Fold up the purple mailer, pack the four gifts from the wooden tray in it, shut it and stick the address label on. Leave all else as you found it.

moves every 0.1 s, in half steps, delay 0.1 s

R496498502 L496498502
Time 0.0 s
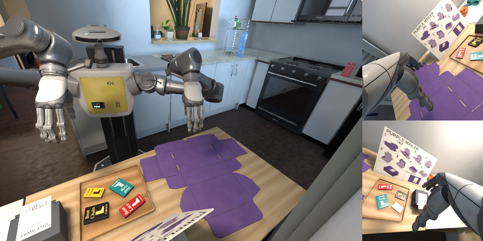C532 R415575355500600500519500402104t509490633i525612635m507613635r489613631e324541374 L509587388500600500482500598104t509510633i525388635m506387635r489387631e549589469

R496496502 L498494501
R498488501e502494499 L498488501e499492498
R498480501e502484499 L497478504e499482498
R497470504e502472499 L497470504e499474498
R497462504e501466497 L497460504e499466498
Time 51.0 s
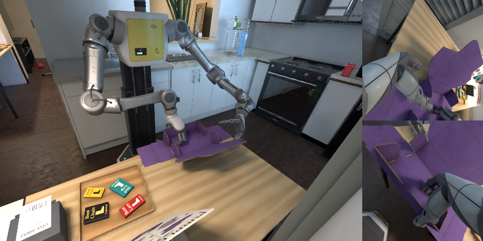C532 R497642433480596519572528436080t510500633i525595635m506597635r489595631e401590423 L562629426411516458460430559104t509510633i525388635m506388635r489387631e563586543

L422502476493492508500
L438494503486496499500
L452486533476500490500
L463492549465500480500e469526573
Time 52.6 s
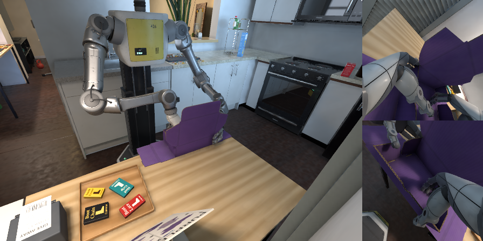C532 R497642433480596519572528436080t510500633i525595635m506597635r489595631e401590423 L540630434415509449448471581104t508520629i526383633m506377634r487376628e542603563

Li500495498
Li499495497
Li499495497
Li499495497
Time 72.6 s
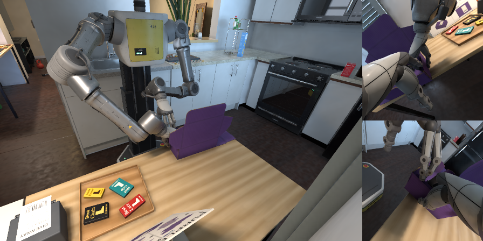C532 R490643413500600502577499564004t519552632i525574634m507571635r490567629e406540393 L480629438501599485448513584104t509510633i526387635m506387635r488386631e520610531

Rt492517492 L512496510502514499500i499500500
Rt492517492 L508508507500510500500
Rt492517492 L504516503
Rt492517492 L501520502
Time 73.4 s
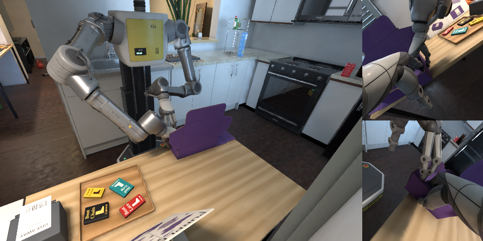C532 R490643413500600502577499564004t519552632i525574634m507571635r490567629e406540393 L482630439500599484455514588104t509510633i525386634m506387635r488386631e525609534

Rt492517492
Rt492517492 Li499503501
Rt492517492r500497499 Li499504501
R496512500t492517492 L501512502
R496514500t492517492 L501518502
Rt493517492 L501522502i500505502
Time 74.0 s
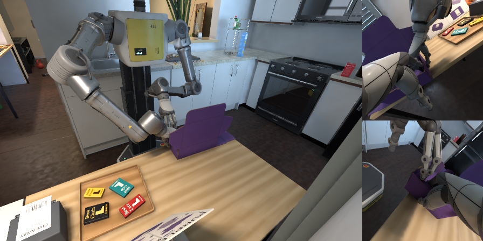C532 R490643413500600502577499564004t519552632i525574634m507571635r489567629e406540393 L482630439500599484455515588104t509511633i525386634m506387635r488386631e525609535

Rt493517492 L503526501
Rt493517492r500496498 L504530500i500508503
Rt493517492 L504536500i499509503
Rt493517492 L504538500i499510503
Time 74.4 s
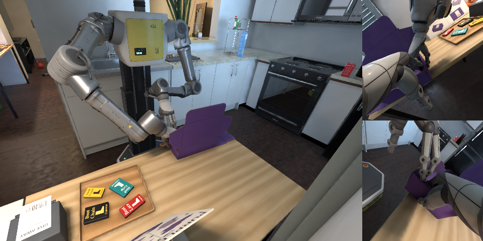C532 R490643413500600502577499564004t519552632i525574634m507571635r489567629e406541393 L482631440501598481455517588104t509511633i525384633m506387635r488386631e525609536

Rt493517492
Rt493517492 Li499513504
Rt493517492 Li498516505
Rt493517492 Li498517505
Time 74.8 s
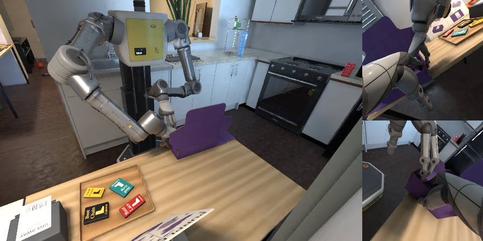C532 R490643413500600502577499564004t519552632i525574634m507571635r489567629e406541393 L482632440501598479456520587104t509511633i526381632m506387635r488386631e525609537

Rt493517492 Li498518506
Rt493517492 Li498520506
Rt493517492 Li498521506
Rt493517492 L504520500t501494501i499515504m500503500r500504500
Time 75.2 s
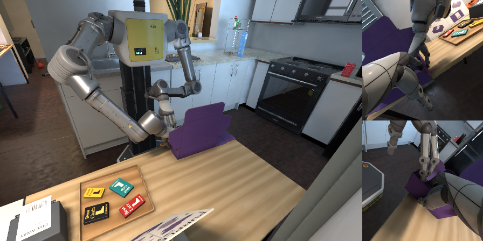C532 R490643413500600502577499564004t519552632i525574634m507571635r489567629e406541393 L482632439502598478456520587104t509511633i526382633m506387635r488386631e525609537

Rt492517492 L504496500t501491501i499514503m500507500r500507500e499496478
Rt492517492 L504472500t502489501i499516503m500510500r500510500e499494469
Rt492517492 L503452501t502490500i499518502m500511500r500510500e497492465
Rt502523488m499494497r499501502 L522446511511498503500t502490500i499514501m500511500r500510500e510490481
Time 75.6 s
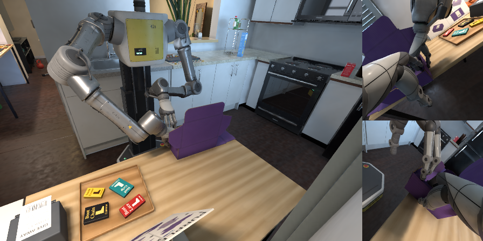C532 R490643413500600502577499564004t519553632i525574634m507571635r489567629e406541393 L483630439501598482455516588093t510502634i526391635m506394635r488394631e526609535

R496510500t502523488 L569456527514498504500t501492500i500510500m500510500r500510500e544484510
Rt502522488 L612472540514500506500t501497500i500504500m500505500r500506500e574476537
R498508501t502521489r500496499 L631478546516500505500t500497500i500503500m500504500r500504500e589470552
Rt502520489i498484496m500492497r500496499 L632480543515500503500t500495500m500501500e587462553
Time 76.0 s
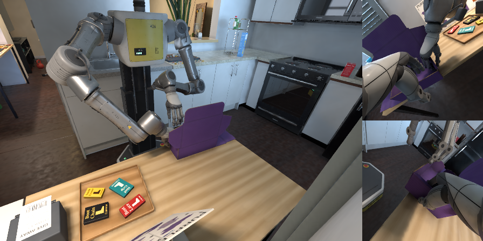C532 R489643413500600502577499564003t519554631i525575634m506572635r489569631e406540393 L495621444498600491454507589069t512491634i525407636m506406635r488406631e534606537

Rt501520489r500497499 L632486536515500503500t500501500i500500499e585454552
Rt501521489r500498499 L633494529514500504500t500499500i500500499m500501500e582450552
Rt501520490m500493498 L635500523515500503500t500501500i500501500e577446547
Rt501520490 L637504520514500501500e571444544
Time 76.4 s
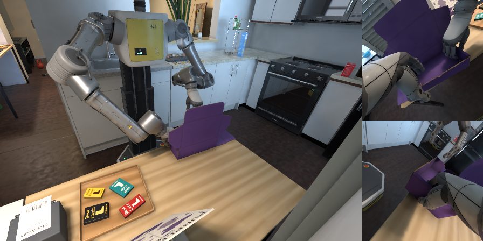C532 R489643413500600502576499564003t519554631i524575634m506572635r488568631e405540393 L522618452494600501455497589067t512490634i525408635m506407635r488407631e551597548

Rt501520490r500497499 L636504518513500502500e566440539
Rt501521489 L631510507514498504500
Rt501521489 L622518487514498504500
Rt501521489 L606530457514500504500
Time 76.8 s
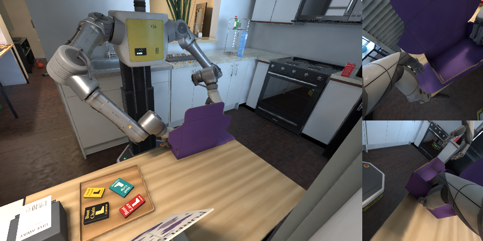C532 R489643413500600502576499565003t519554632i524575634m506571635r488568630e405540393 L549620455492599511455486588065t512490634i525409636m506408635r488407631e565586556

Rt501521489 L593542428513500502500
Rt501520490 L574560418512500501500
Rt501520490r501497499 L553582433509500500500
Rt500520490i500485497 L530586459
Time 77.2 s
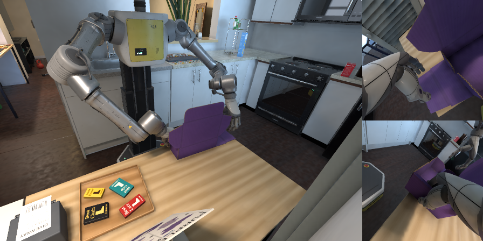C532 R489643413499600502576499565003t519554632i524575634m506571635r488568630e405540393 L569628444488597521456476586065t512490634i525409636m506408635r488407631e569581543

Rt500520490r500496499 L509570484
Rt500520490 L495544503
Rt500520489i499485496 L485524519
Rt500521489r500498499 L483510527499498498500
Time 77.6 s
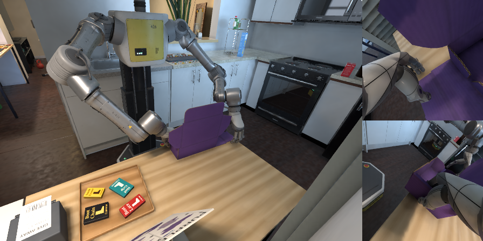C532 R489643413500600502576499565004t519553632i524575635m506571635r489567630e405540393 L573642439488596523456474586065t512490634i525409636m506408635r488407631e565584538

Rt500521489 L485504531500494500500
Rt500520490 L485504535500490500500
Rt500520490r500496498 L485504540500488500500
Rt500520490r500495498 L481504542503486501500
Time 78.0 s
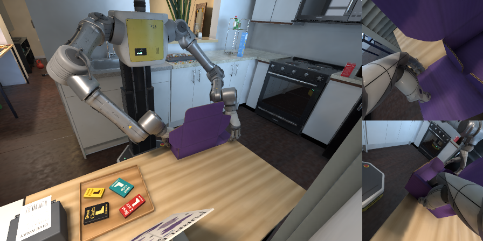C532 R490643413500600502576499564003t519553632i524574635m506572635r489568630e405540393 L570643444488597522452475584066t512490634i525408636m506408635r488407631e564586544

Rt500520490 L480502543503486501500e494508531
Rt500521490i499487497 L479502541503486501500e494506528
Rt500521489m500494498 L482504534503488501500
R496510502t500521489r501494498 L486502525503490501500
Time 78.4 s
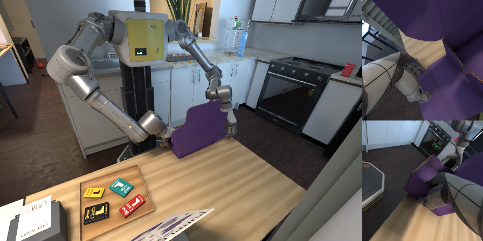C532 R490643413500600502576499565004t519553632i525573634m507572635r488570630e406540393 L567643452486597520444475579066t512490634i525408636m506408635r488407631e562588551

Rt500522489
Rt500521489 L497492506m500501500
R496514500t500521489i499489497 L499470503501500502500
R496516500t500521489 L495456521492498506500
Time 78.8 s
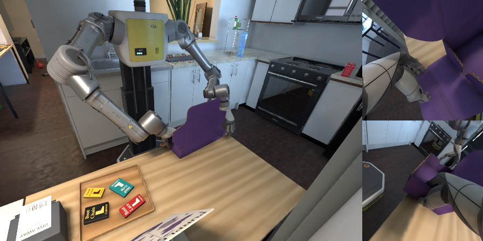C532 R490643413500600502576499565004t519552632i525573634m507572635r489571631e406540393 L565643455485597520441475577066t512490634i525408636m506408635r488407631e562589554

R495516503t500521489 L482460564476496515500
Rt502523488i499487497m499492497r499497500 L470472602464494522500
Rt502523488 L464478619460494526500
R496516502t502523488 L464480619460492526500
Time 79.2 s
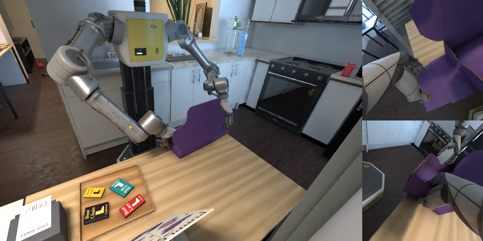C532 R490643413500600502576499565004t519553632i525573634m507572635r489571631e406540393 L562635466476597506441481579065t512490634i525409636m506409635r488407631e560587572

Rt502523488 L463480617460492526500
Rt502523488 L469484596466494521500
Rt502523488 L483490552482496512500
Rt502523488r500496499 L494498514
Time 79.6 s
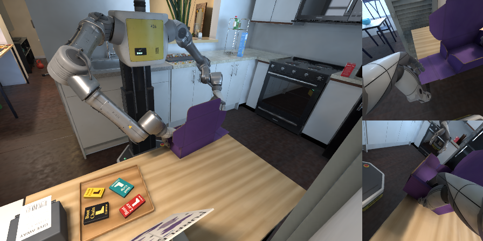C532 R490643413500600502576499565004t519553632i525573635m506572635r488571631e406541393 L554631487461590479440493579065t512490634i525409636m506409635r488407631e547581606

Rt502523488
Rt502523488
Rt502523488
Rt502523488
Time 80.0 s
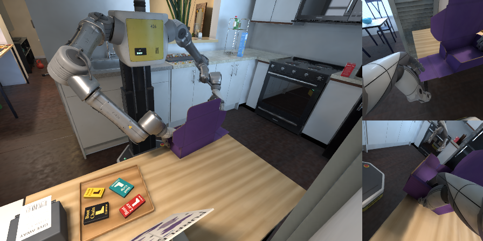C532 R490643413500600502576499565004t519553632i525573635m506572635r488571631e406541393 L554630489459588476439493579065t512490634i525409636m506409635r488407631e546580609

Rt502523488
Rt502523488
Rt502523488
Rt502523488 L497500499
Rt502523488
Rt502523488
Rt502523488
Rt502523488 L499500503498500501500t500499500i500501500m500501500r500502500
Rt502523488 L498504535486494512500t501496500i500504500m500505500r500505500
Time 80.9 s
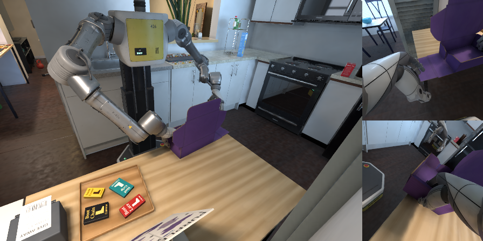C532 R490643413500600502576499565004t519553632i525573635m506572635r488571631e406541393 L554630489459588476439493579065t512490634i525409636m506409635r488407631e546580609

Rt502523488 L499512571470486525500t501493500i500508500m500508500r500508500
Rt502523488 L504536580461482532500t502490500i500510500m500510500r500510500
Rt502523488 L510562561459480533500t501496500i500505500m500505500r500505500
Rt502523488 L512580532462482531500t501497500i500504500m500504500r500504500
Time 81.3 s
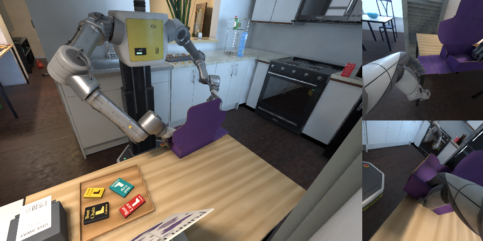C532 R490643413500600501576499565004t519553632i525573635m506572635r488571631e406541393 L554635500449573456433498574048t513482634i525418636m506418635r488417631e539573621

Rt502523488 L514586509468484529500t500500499m500501500
Rt502523488 L513584486479490520500t500492499i500506499m500503499e606480418
Rt502523488 L512578467486496512500t500499500i500501500m500501500e568520411
Rt502523488 L498556449492500506500t500497500i500502500m500501500e522546431
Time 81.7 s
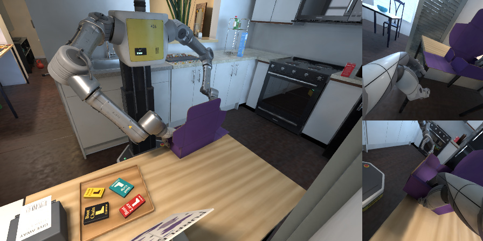C532 R490643413500600502576499565004t519553632i525572634m506572635r488571631e406541393 L556651500442553438427500568040t514477633i525422635m506421635r488419631e555566613

Rt502523488 L492528443t500501500i500498500m500499500
Rt502523488 L491506446504502498500t500501500
Rt502523488 L492490452505504497500
Rt502523488 L496452463507508492500
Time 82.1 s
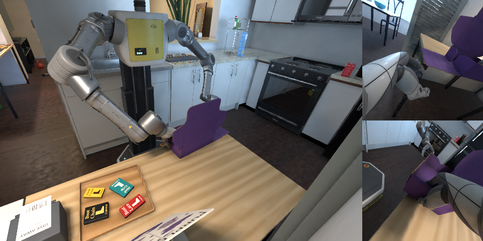C532 R490643413500600502576499565004t519553632i525572635m506572635r488571631e406541393 L555657489441550437428500569041t514478634i525421635m506420635r488419631e557574603

Rt502523488 L501416477510514488500
Rt502523488 L500414484504526478500
Rt502523488 L500432479493534470500
Rt502523488 L503450476486540465500
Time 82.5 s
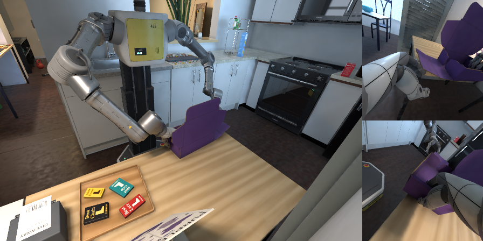C532 R490643413500600502576499565004t519552632i525572634m506572635r488571631e406541393 L555643484439560447438506578042t514478634i525421635m506420635r488419631e557572605

Rt502523488 L501454477484540466500i500499500
Rt502523488 L498456476483542464500
Rt502523488 L493462474481542465500
Rt502523488 L492466472479542466500i501499501
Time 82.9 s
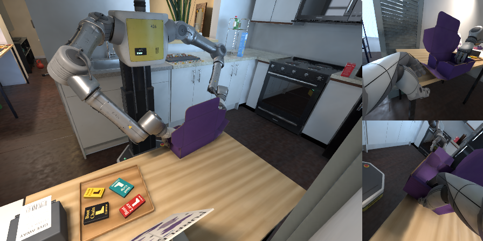C532 R490643413500600502576499565004t519552632i525572634m506572635r488571631e405541393 L555635480442569457466528590042t514478634i525421635m506420635r488419631e574556594

Rt502523488 L490470469480540467500
Rt502523488 L488472465480540467500
Rt502523488 L487474464479540468500
Rt502523488 L483476459473542471500i500499500
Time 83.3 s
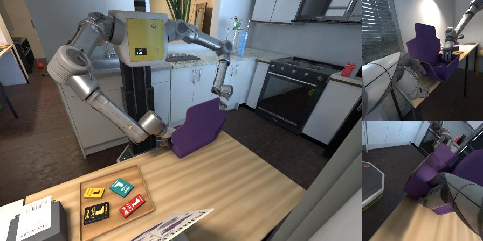C532 R490643413500600502576499565004t519552632i525572634m506572635r488571631e406541393 L554629474449577461500545589042t514478634i525421636m506420635r488419631e582548582

Rt502523488 L480480454471542475500
Rt502523488 L476484451470542478500
Rt502523488 L475486450468540478500
Rt502523488 L466492445466540484500
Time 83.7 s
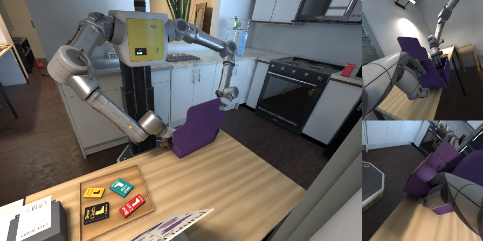C532 R490643413500600502576499565004t519553632i525572634m506572635r488571631e406541393 L550625465451578460534559573042t514478634i525421636m506420635r488419631e585547570

Rt502523488 L460500442467540488500i500498499
Rt502523488 L460508446474534494500
Rt502523488 L463514456482526496500m500500501
Rt502523488 L467520468492516498500i499499500
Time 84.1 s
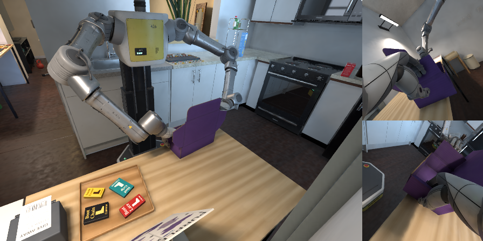C532 R490643413500600502576499565004t519553632i525572635m506572635r488571631e406541393 L543626454446573457555569548042t514478634i525421635m506420635r488419631e585554554

Rt502523488 L470524478
Rt502523488 L474526485507502492500i500498501
Rt502523488 L478526489514500484500i500500501
Rt502523488 L481520490522500470500m500498501
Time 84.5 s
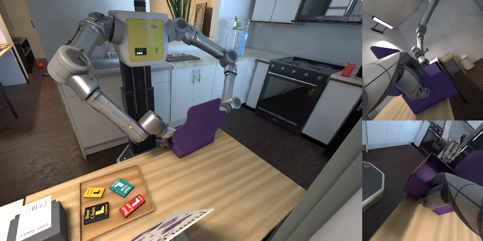C532 R490643413500600502576499565004t519553632i525572635m506572635r488571631e406541393 L538630450447575460560567544042t514478634i525419635m506422635r488419631e583558547

Rt502523488 L484516491531498461500i500502500m500499500
Rt502523488 L486516491534498457500
Rt502523488 L488522490532500458500
Rt502523488 L489528492528500460500
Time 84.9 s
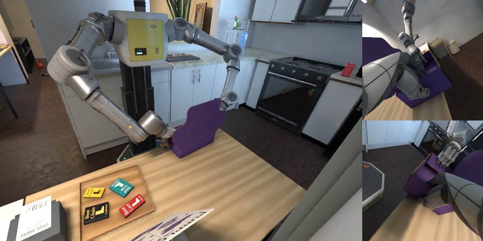C532 R490643413500600502576499565004t519553632i525573635m506572635r488571631e406541393 L535635448469592477573539556043t514479634i525420635m506419635r488419631e586549540

Rt502523488 L492532493525500466500
Rt502523488 L496522497516500480500
Rt502523488
Rt502523488 L501500502501500497500
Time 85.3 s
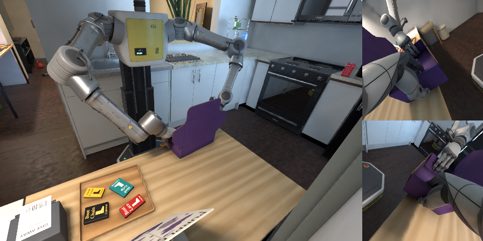C532 R490643413500600502576499565004t519553632i525573635m506572635r488571631e406541393 L535641448487599491579516560043t514479634i525420636m506419635r488419631e586539526

Rt502523488 Li501501500m501501501
Rt502523488 Lm501502500
Rt502523488 Li500501500m500501500r500501500
Rt502523488 L501502502t501496501m499500500r500505500
Rt502523488 L503502505
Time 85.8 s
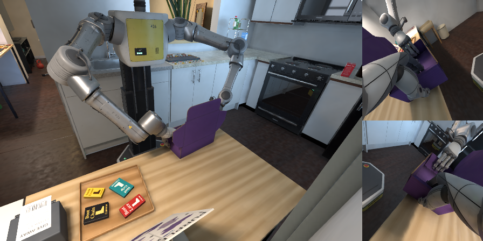C532 R490643413500600502576499565004t519553632i525573635m506572635r488571631e406541393 L535640448488599490579516560043t514478634i525420636m507419636r488420631e586538526

Rt502523488 L505502504r500505500
Rt502523488 L506502503t501495500r500499500
Rt502523488 L506500503t501494500
Rt502523488 L507500505498500501500
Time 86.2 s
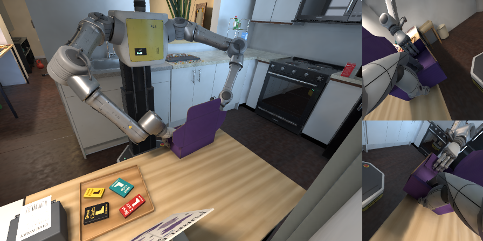C532 R490643413500600502576499565004t519553632i525573635m506572635r488571631e406541393 L536641449488599490579516559038t515473635i525419636m506419636r488421632e586538526

Rt502523488 L507500505t501495500
Rt502523488 L507500505t501496500
Rt502523488 L506500503t501496500m500501499
Rt502523488 L506500503501500502500t501496500
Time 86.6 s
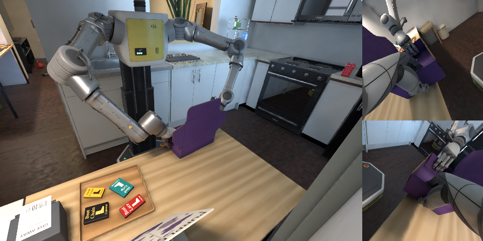C532 R490643413500600502576499565004t519553632i525573635m506572635r488571631e406541393 L537641450487599490579516559032t516467635i525419636m506418636r488420632e587539528

Rt502523488 L507500505t501496500
Rt502523488 L507500505t501496500
Rt502523488 L506500503t501496500
Rt502523488 Lt501496500
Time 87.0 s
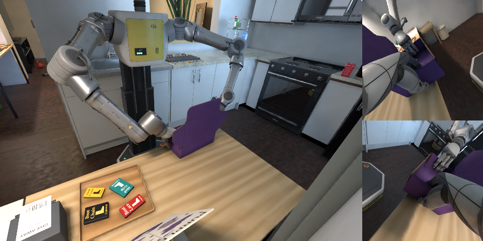C532 R490643413500600502576499565004t519553632i525573635m506572635r488571631e406541393 L538641450486599490579517559027t516462634i525419636m506418635r488419632e587539529

Rt502523488
Rt502523488 Lt501497500
Rt502523488 Lt501497500
Rt502523488 L501500502498500501500t501497500
Rt502523488 L501500502496500502500t500497498i500504499
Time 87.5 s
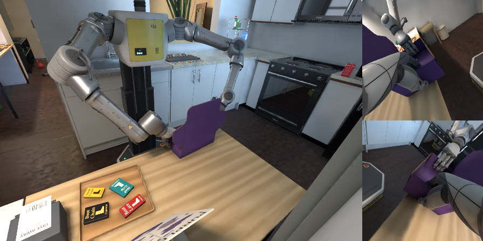C532 R490643413500600502576499565004t519553632i525573635m506572635r488571631e406541393 L539641450486599490579517559024t517458635i525419636m506418635r488419632e587539529

Rt502523488 L501498502496500505500t501486494i499511498m500505499r500503499
Rt502523488 L501498502495500507500t503475488i498518496m500509498r500505499
Rt502523488 L501498502493498508500t503473487i498519496m500510498r500506499
Rt502523488 L501500502493498508500t503474488
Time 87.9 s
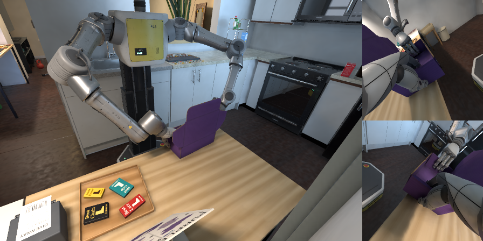C532 R490643413500600502576499565004t519553632i525573635m506572635r488571631e406541393 L539641450483598487578521558019t518455633i525420635m506420635r488420631e587541531

Rt502523488 L501498502493500508500t502475488
Rt502523488 L500498500495500507500t502475488m500508497r500506499
Rt502523488 L500500500497500506500t502475488
Rt502523488 Lt502476488
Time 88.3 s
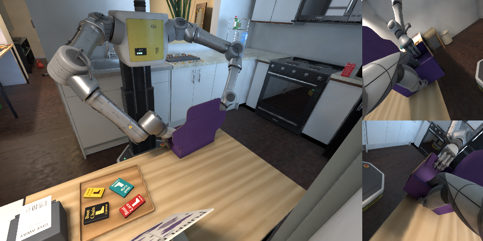C532 R490643413500600502576499565004t519553632i525573635m506572635r488571631e406541393 L539641451478596483577527558018t518454633i525421636m506420635r488420632e587545535

Rt502523488 Lt502476488
Rt502523488 Lt502476489r501506499
Rt502523488 Lt501476489
Rt502523488 Lt501477489i499515496
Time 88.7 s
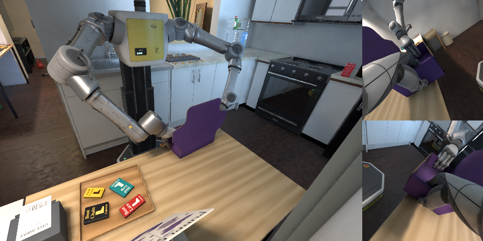C532 R490643413500600502576499565004t519553632i525573635m506572635r488571631e406541393 L539641451477596483577529557016t518454633i525423635m506422634r488422631e586545535

R497510499t502523488 L500496496501500497500t501476489
R502500495498502501500t502523488 L505494488505502493500t501476489
R508494489498504501500t502523488i498487496 L514492479508502489500t501477489r500505499
R514492484500506500500t502523488 L519492472507504487500t501477489
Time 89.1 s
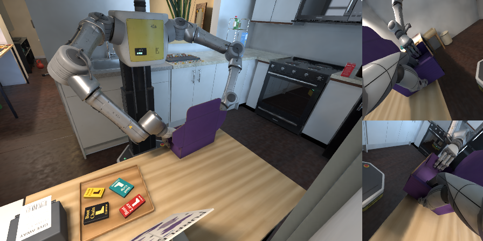C532 R490643412500600502576499565004t519553632i525573635m506572635r488571631e406540393 L540641450479596484578526557015t518454633i525424635m506422634r489423631e587544533

R516492483500506500500t502523488 L522492473507504487500t501477489m500505499
R518494483498506501500t502523488 L523494472509504486500t501476488
R518498483497508499500t502523488 L523498472509504486500t501475488e487468432
R518502483499508498500t502523488 L523502472510506488500t501475488i499514496m500506498e483474434
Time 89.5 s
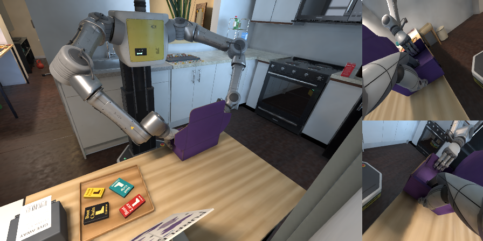C532 R494642409499600502579500562004t519553632i524573635m506572635r488571631e408540393 L544640444487599490581517556014t518454633i525424635m507423634r489423631e586537524

R514504484t502523488 L518504474510506488500t501475488
R511504487500504500500t502523488 L516504478510504485500t501474488m500505499
R507502492t502523488 L509506486509502486500t501474487
Rt502523488 L503508494509500486500t501473487i498513497
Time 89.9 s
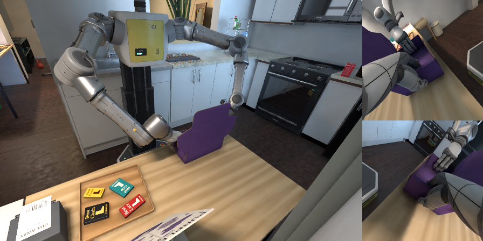C532 R497643405499600502581499559004t519553632i524573635m506572635r488571631e410541394 L549641439494600496584507553014t518455633i525425634m507424634r489424631e583533513

Rt502522488 L500512500507500487500t501473487
Rt502522488 L500516500508500489500t501473487
Rt502522488 L500518500508498489500t502473487
Rt502523488 L500520500508498489500t503472486i499514497
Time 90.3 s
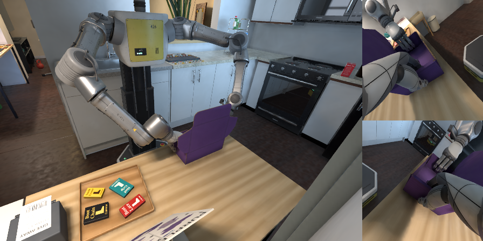C532 R497643405499600502581500558004t519553632i524573635m506572635r488571631e411542394 L549641438502600501585498553014t518455634i525425634m507424634r489425631e581529507

Rt502522488 L500522500507500487500t503472486
Rt502522488 L501524502509500486500t503472486
Rt502522488 L501526502508500489500t503472486
Rt502522488 Lt503472486
